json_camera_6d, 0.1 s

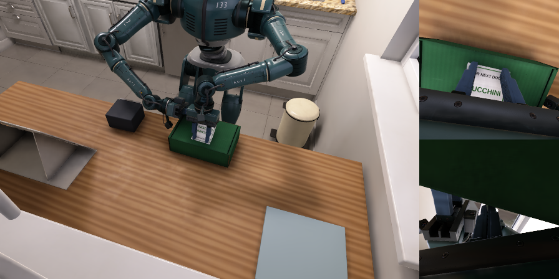R -33 -97 993, 95 25 -18, 25 -26 93, 0. L -33 -8 967, -10 81 58, -94 -26 21, 40. Base. Camera 1621, 3 -66 -75
{"right": {"position": [-0.033, -0.097, 0.993], "rotation": [-0.190, 0.931, 0.311, 0.248, -0.261, 0.933], "gripper": 0.000}, "left": {"position": [-0.033, -0.008, 0.967], "rotation": [-0.318, 0.528, -0.787, -0.943, -0.260, 0.206], "gripper": 0.040}, "base": [0.000, 0.000, 0.000]}

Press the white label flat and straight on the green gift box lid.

{"right": {"position": [-0.033, -0.097, 0.993], "rotation": [-0.190, 0.931, 0.311, 0.248, -0.261, 0.933], "gripper": 0.000}, "left": {"position": [-0.033, -0.006, 0.969], "rotation": [-0.318, 0.529, -0.787, -0.943, -0.260, 0.206], "gripper": 0.040}, "base": [0.000, 0.000, 0.000]}
